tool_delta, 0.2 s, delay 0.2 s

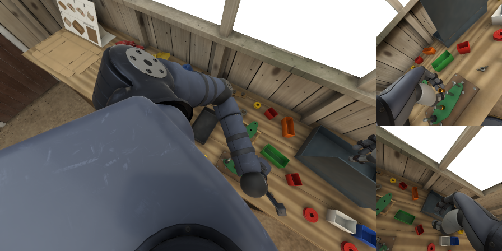R 444 364 80, 0 100 0, 78 0 63, 22, tips 15 28 125, 24 65 125, 6 65 125, -10 40 66, -22 39 59. L 280 632 62, 0 100 0, -79 0 -61, 7, tips 15 -36 125, 24 -57 125, 6 -58 126, -10 -43 56, -22 -41 51. Base. Head 62 66. Camera 1588, 0 91 41, 100 0 0

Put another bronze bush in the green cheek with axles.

R450468564500500471508t500496500i500504500m500504500r500500500l500500500 L503500525500500500493t500488496i499504498m499508497r500501500l501501500 B500500500
